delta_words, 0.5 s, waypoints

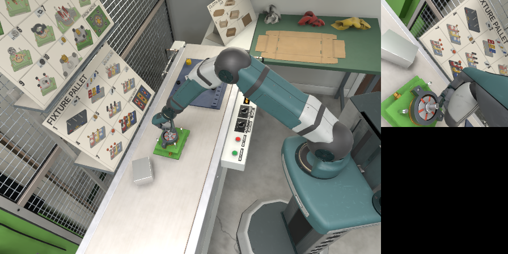R -233 935 706, 12 98 14, -96 8 28, 0, tips 21 44 81, 18 48 125, 6 43 75. Base. Camera 1077, -10 79 60, 99 12 0

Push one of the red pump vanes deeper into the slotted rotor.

R left 7 down 39 near 15 tipaway 8 ccw 14 tipright 3t500500500i500500500m500500500 B500500500
